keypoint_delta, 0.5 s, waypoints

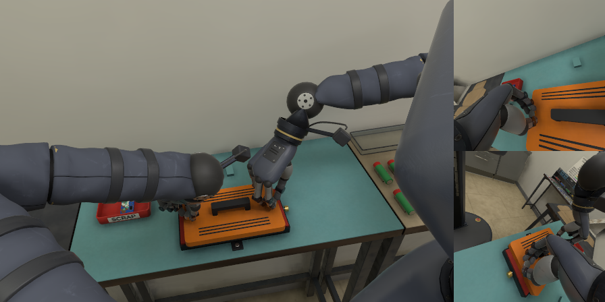R 65 558 485, 1 100 1, -75 1 -66, 9, tips 15 35 124, 24 59 125, 6 60 125, -10 40 61, -21 40 55. L -119 557 457, 0 100 0, 64 0 -77, 9, tips 16 -33 124, 24 -56 125, 6 -58 126, -9 -40 60, -21 -40 55. Base. Camera 608, -4 65 76, 100 6 0

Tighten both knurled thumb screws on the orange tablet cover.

R499499501498500480501500516t501512496i498494498m500494497r500500497l500501497 L499499500483500503518500499t500485495i499506498m500507497r500499496l500499497
